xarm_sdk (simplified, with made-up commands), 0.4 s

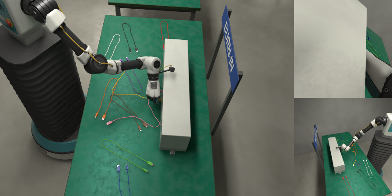R 233 -679 42, 4 -10 -99, -81 -59 3, 0, tips 17 35 106, 19 55 108, 6 46 63, -10 44 56, -22 42 50. Base. Camera -530 -1156 1344, 47 34 -82, 62 -79 3
arm.set_servo_cartesian([233.2, -678.7, 41.6, 178.3, -6.0, -54.0])
arm.set_gripper_position(3)
arm.move_thumb(17.1, 34.8, 105.9)
arm.move_index(18.7, 54.7, 107.7)
arm.move_middle(6.4, 45.6, 62.7)
arm.move_ring(-10.3, 43.6, 55.6)
arm.move_little(-22.3, 42.4, 50.4)
base.move(0.0, 0.0, 0.0)

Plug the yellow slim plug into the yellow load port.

arm.set_servo_cartesian([235.9, -679.2, 39.8, 177.7, -8.6, -54.9])
arm.set_gripper_position(0)
arm.move_thumb(21.0, 56.6, 91.8)
arm.move_index(25.8, 28.4, 84.7)
arm.move_middle(6.4, 45.6, 62.8)
arm.move_ring(-10.4, 43.7, 55.5)
arm.move_little(-21.8, 42.4, 50.5)
